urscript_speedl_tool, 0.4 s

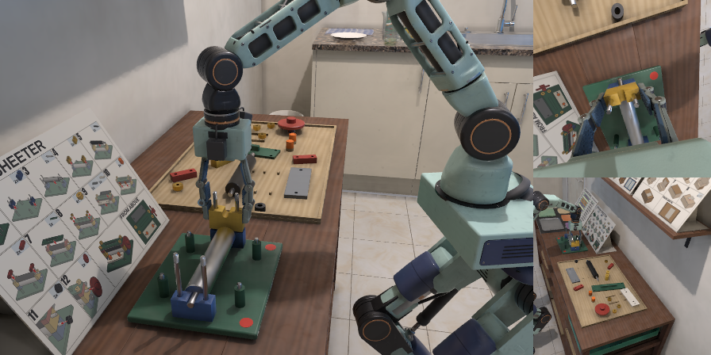R -82 453 791, 0 100 0, 98 0 -19, 67. Base. Camera 548, 0 44 90, 100 1 0

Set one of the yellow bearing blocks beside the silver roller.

speedl(in_tool([0.002, -0.002, 0.003, 0.00, 0.00, 0.00]), a=5)
rq_move(104)
set_base([0.000, 0.000, 0.000])
